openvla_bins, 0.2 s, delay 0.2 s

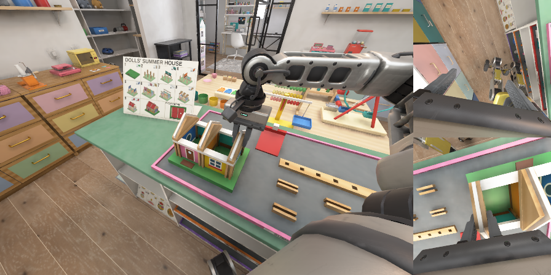R 103 9 428, -1 74 67, -87 -33 36, 21. L -378 112 52, 0 74 67, 91 -28 32, 110. Base. Head -25 42. Camera 437, 0 -74 -67

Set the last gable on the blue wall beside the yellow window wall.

128 128 128 129 128 128 84 128 128 128 128 128 128 255 128 128 128 128 128
